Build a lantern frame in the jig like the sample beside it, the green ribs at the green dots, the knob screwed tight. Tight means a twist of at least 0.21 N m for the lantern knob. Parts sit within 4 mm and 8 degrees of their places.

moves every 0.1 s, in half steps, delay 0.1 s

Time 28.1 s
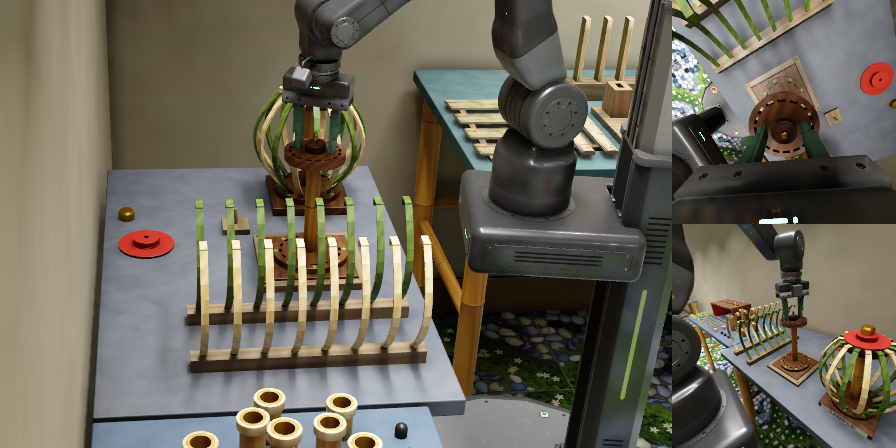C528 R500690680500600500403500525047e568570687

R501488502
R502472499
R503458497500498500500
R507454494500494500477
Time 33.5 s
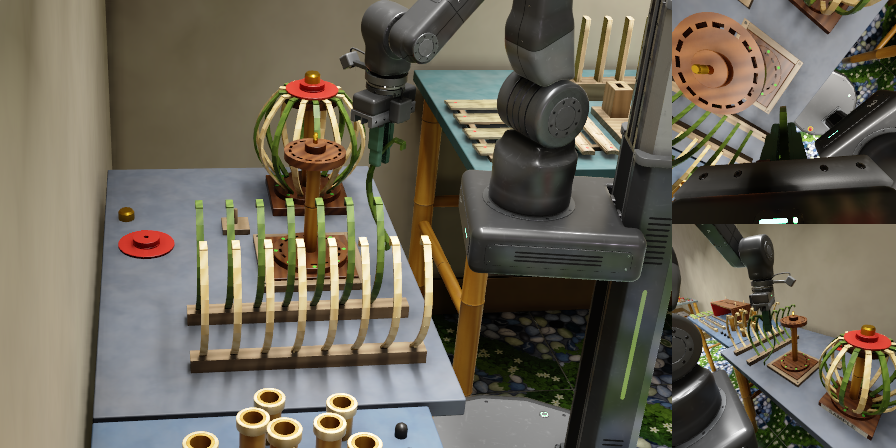C528 R526694680499600500574500567010e586566692

R475506584498596501500
R476508579498598501500
R477510567500596500500
R481514545502588499500
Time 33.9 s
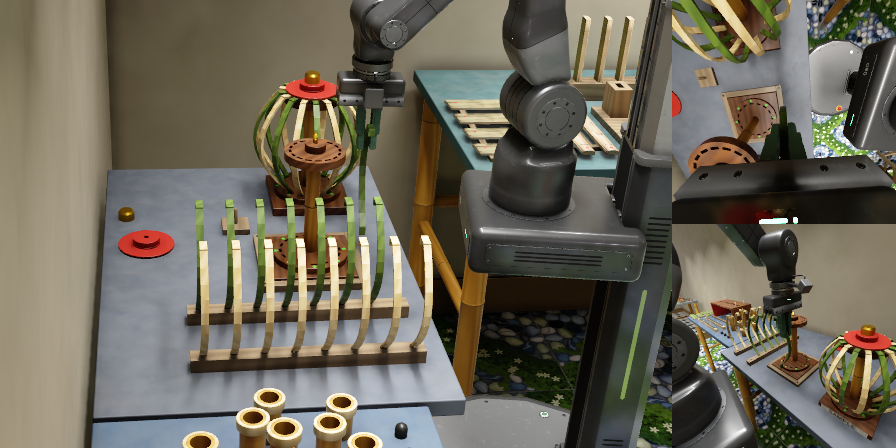C528 R522696697499600499600501500010e582566695

R486514525502576499500
R491510511501556502500
R494506502501534502500
R498502499500516500500
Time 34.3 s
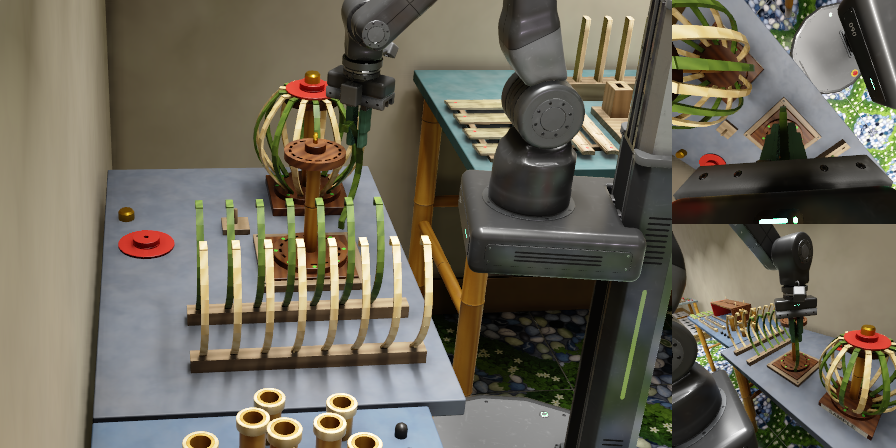C528 R518698704499600500585501447010e576567695

hold
hold
R502500499
hold
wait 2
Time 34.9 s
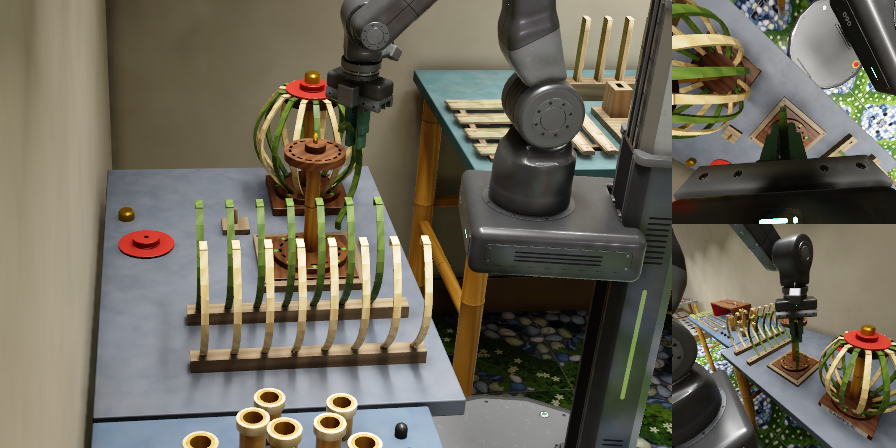C528 R518699704499600500581500441010e575568695

hold
hold
R502500499
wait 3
R499500498
R496500495
R493502491
R493502489
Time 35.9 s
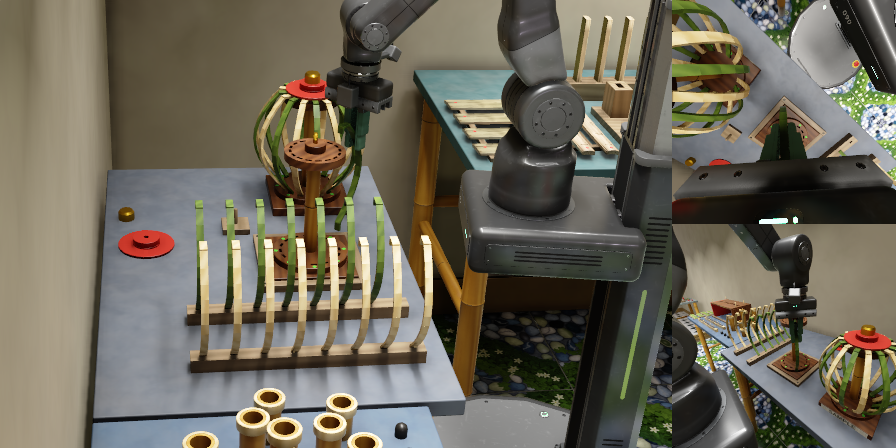C528 R518699703499600500581500441010e575568695

R495502489
R495502491
R493502491
R493502491
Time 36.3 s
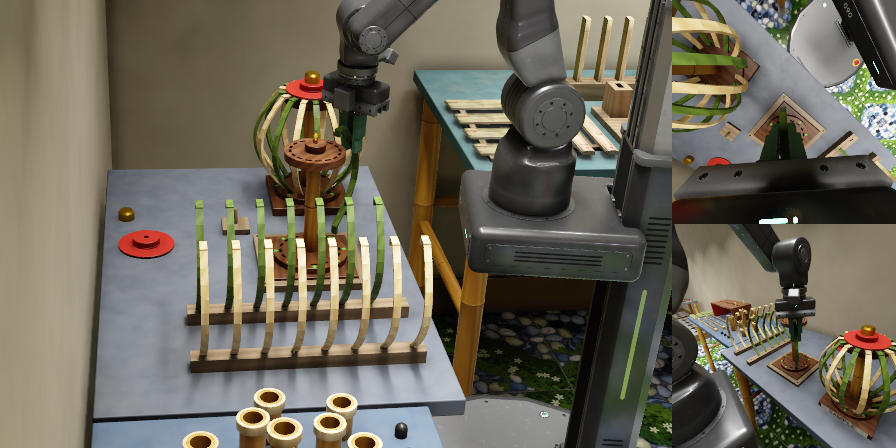C528 R516700701499600500581500441010e573568694

R495502491
R495500491
R493500491
R493502491
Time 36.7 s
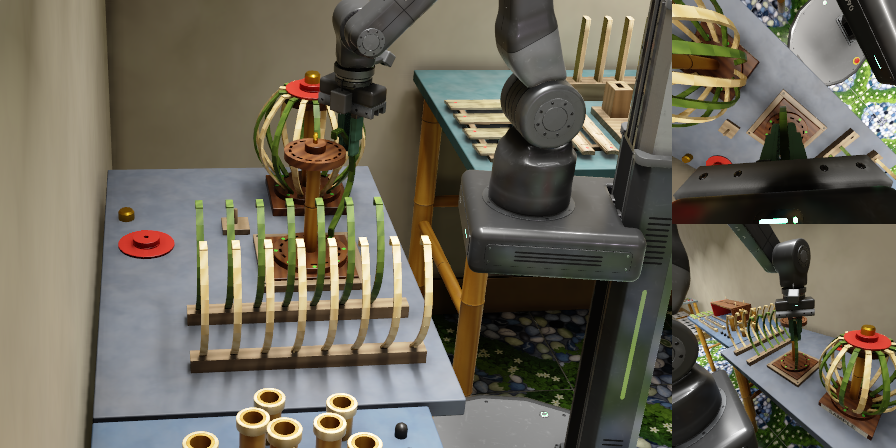C528 R515700699499600500581501441010e572568693

R495502491
R496502493
R497502497
R500504500
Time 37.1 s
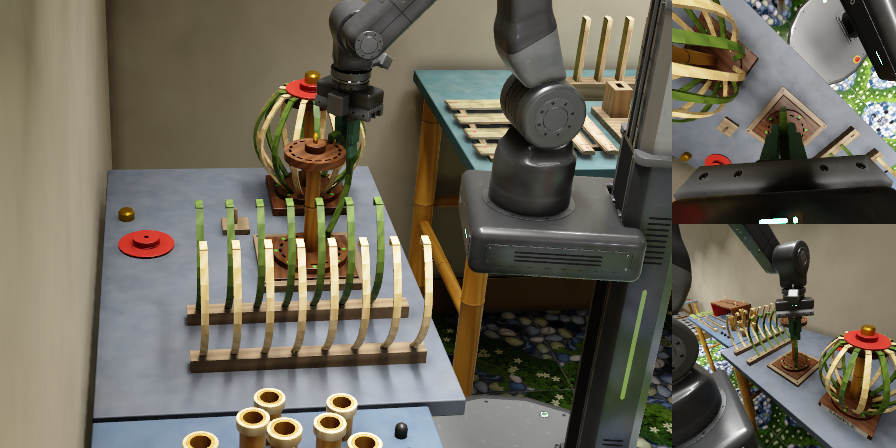C528 R514701697499600500581500441010e570569692

R502504499
R502504499
R501504502
R501504502
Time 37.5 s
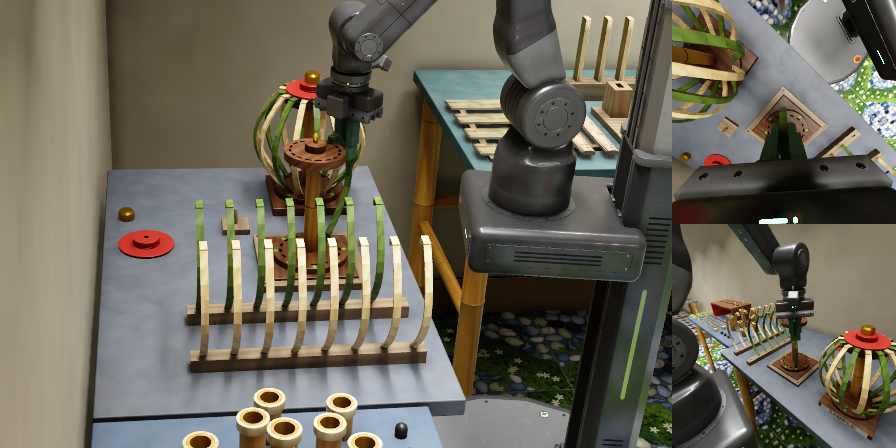C528 R514701697499600500581501441010e569569692

R501506504
R503508503
R500500500
R502498499
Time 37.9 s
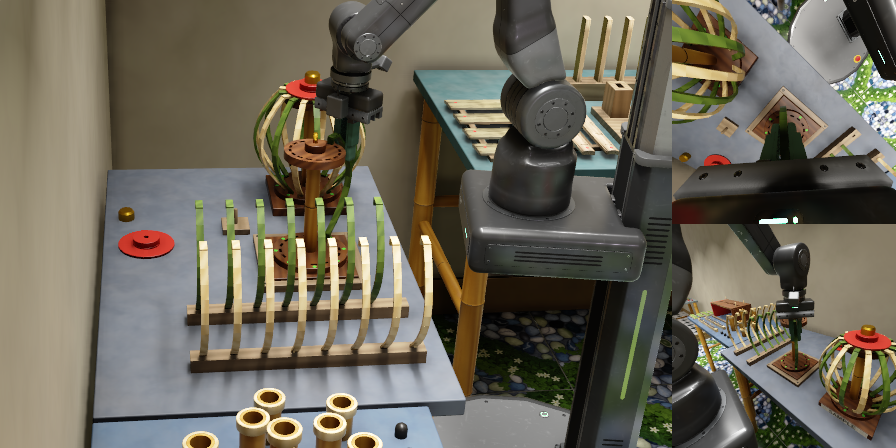C528 R513702697499600499581500441010e569569692

hold
R502500501
hold
hold
R503494503
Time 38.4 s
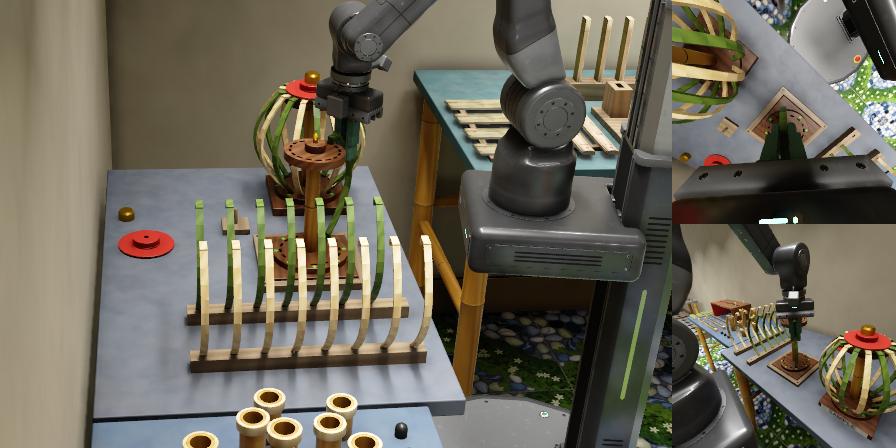C528 R514702697499600500581500441010e569569692

R507488509
R516490520
R523496529
R520500528
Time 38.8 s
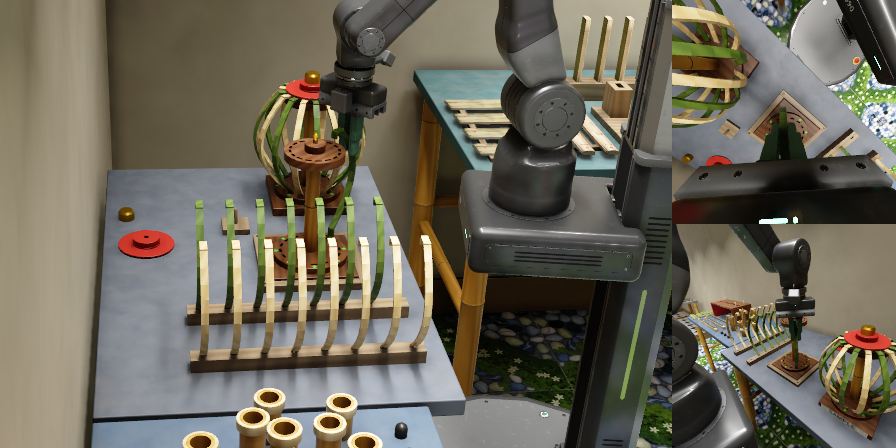C528 R516700700499600500581500441010e572568693

R514498521499500498500
R509498510
R503500503500500500500
hold
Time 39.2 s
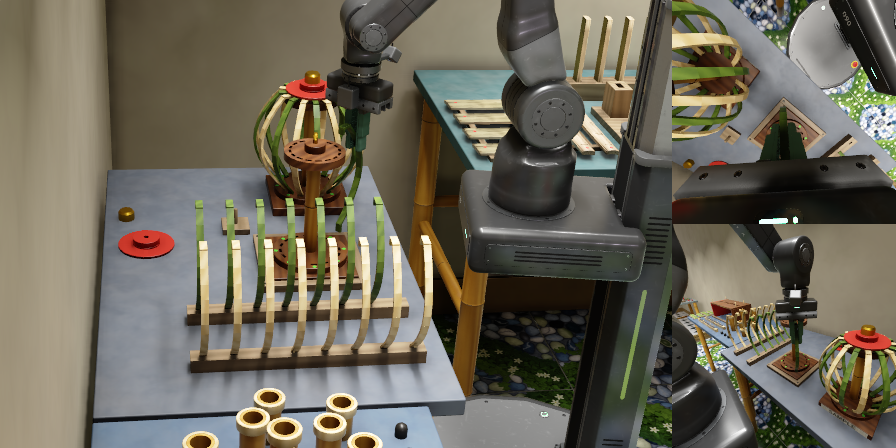C528 R518700704500600499581500441010e574568695

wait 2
R499500498
R496500495
R493500491
R493500489
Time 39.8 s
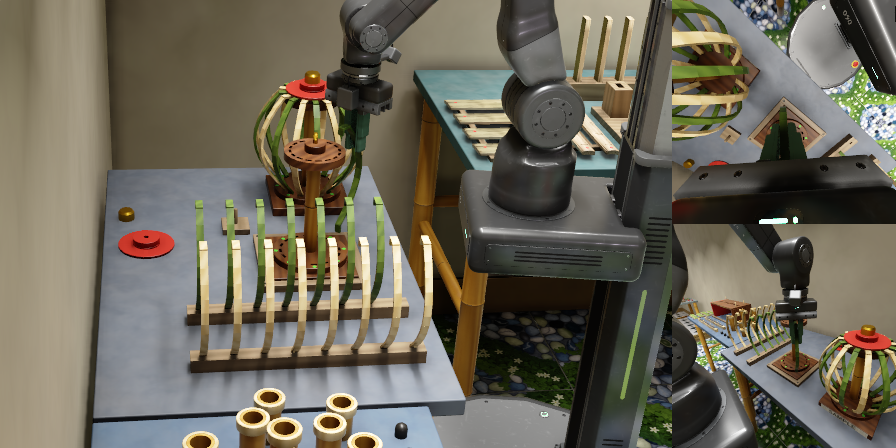C528 R518700703500600499581500441010e573568695

R493500489
R493500491
R493500491
R495500491
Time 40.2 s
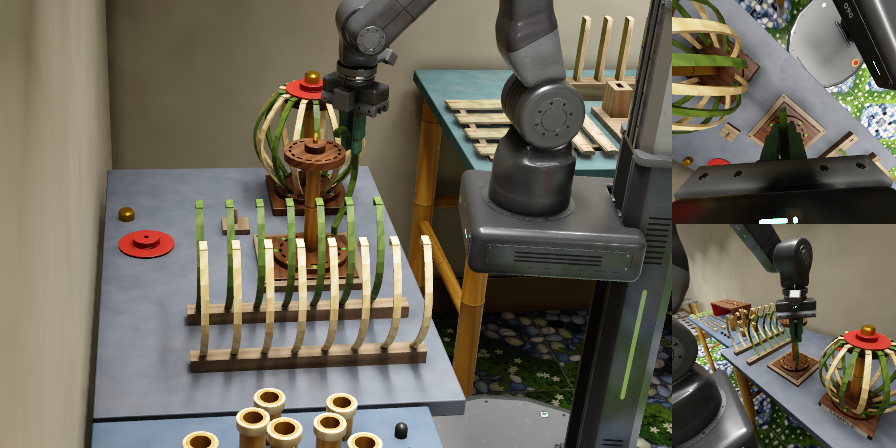C528 R516700701500600499581500441010e572568694

R495500491
R493500491
R493500491
R493502491
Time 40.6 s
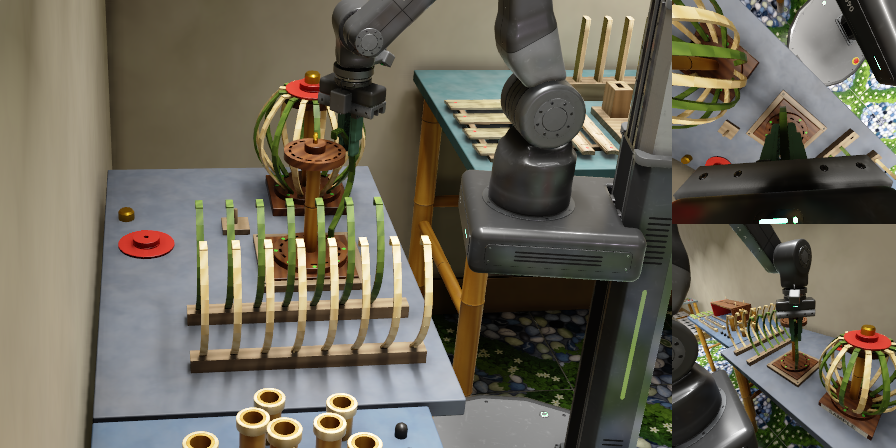C528 R515700699500600499581500441010e571568693

R496502493
R496502495
R502500501
R503500503
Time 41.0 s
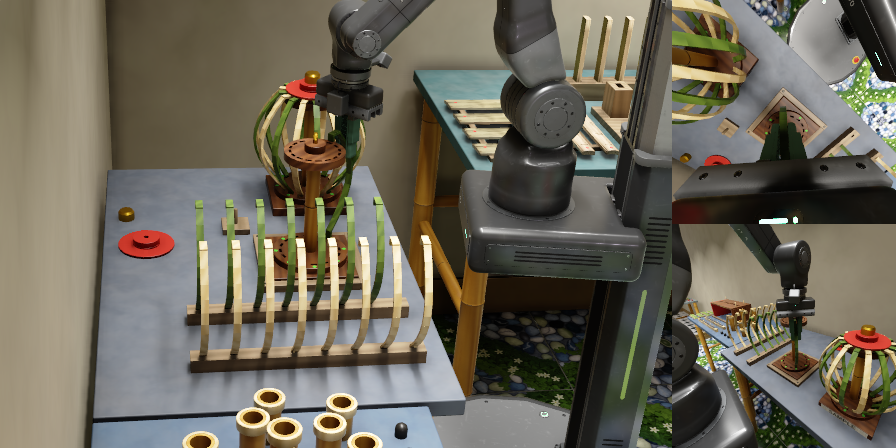C528 R514701698500600500581500441010e570569693

hold
hold
hold
hold
R509496512
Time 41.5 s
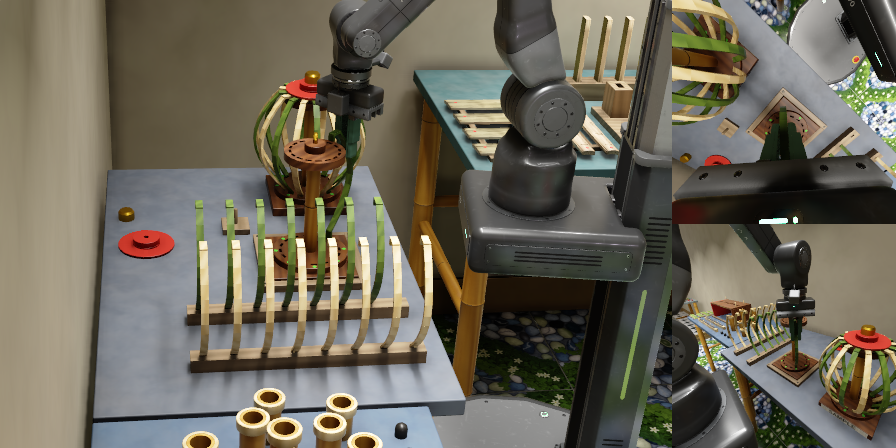C528 R514701698500600499581500441010e570569693

R519494524
R523494531502500499500
R523498529
R513500517
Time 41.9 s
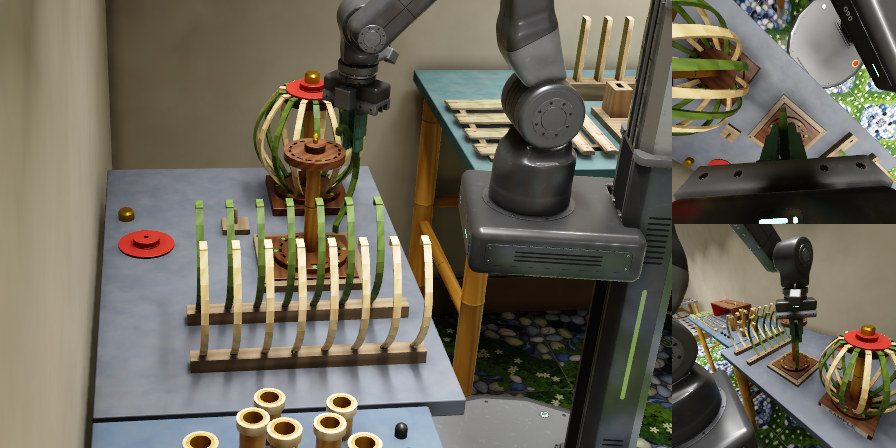C528 R517700703500600500581500441010e573568694

R506500507500498500500
hold
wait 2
R499500498
R496500495
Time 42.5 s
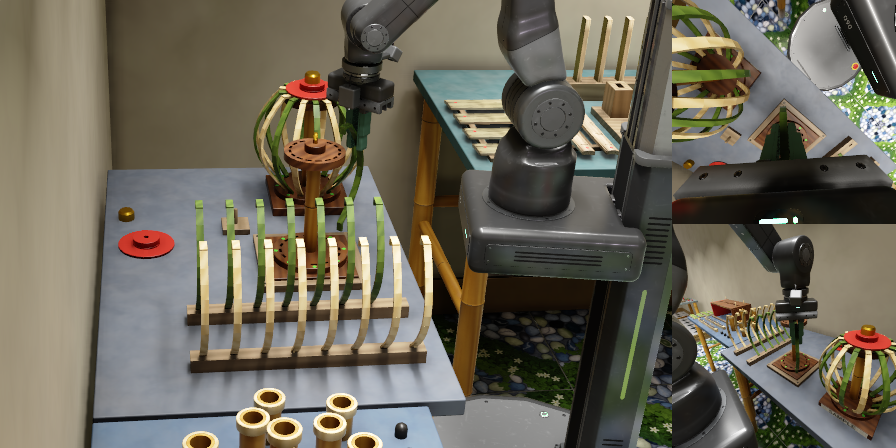C528 R519700705500600500581500442010e574568695

R493500491
R493500489
R493500489
R493500491
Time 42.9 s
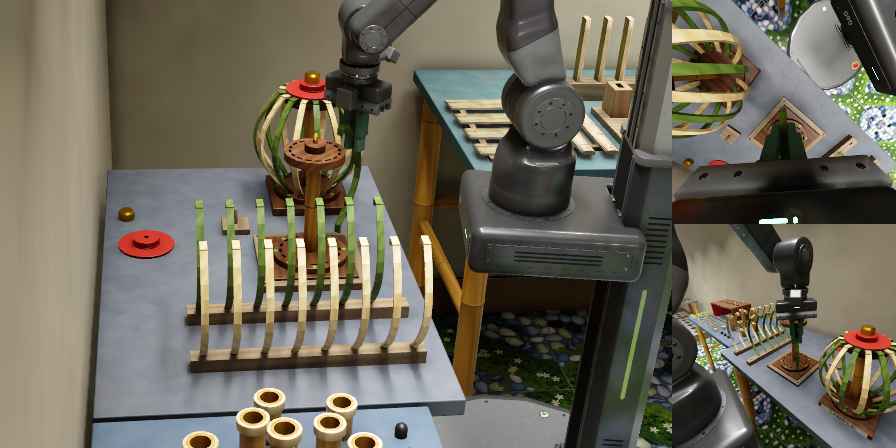C528 R518700703500600500581500442010e573568695

R493500491
R495500491
R495500491
R493500491
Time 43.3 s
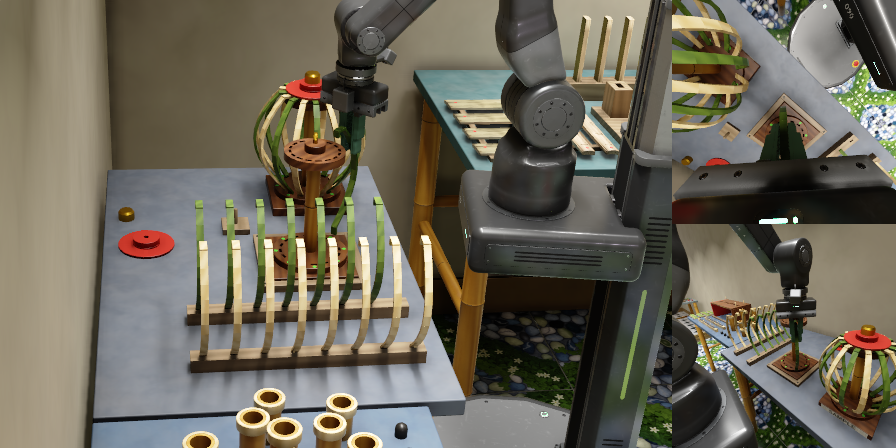C528 R516700701500600500581500442010e572568694

R493500491
R495502491
R495500491
R493500491
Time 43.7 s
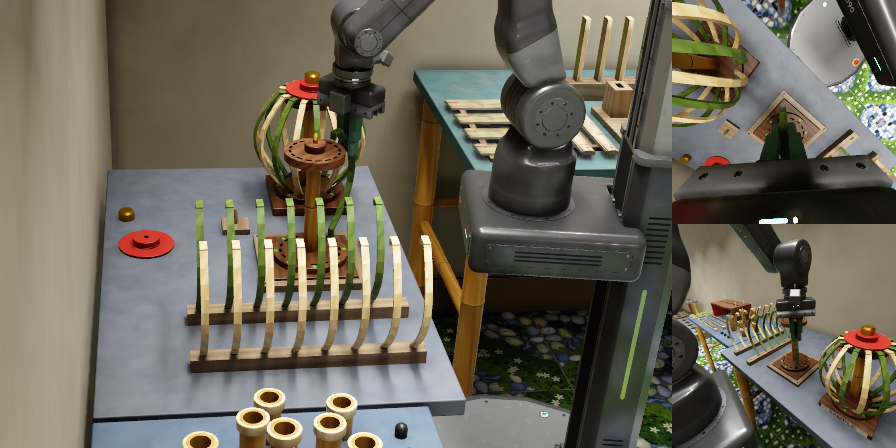C528 R515700699500600500581500442010e571569693

R494502493
R497502497
R499504498
R499506498
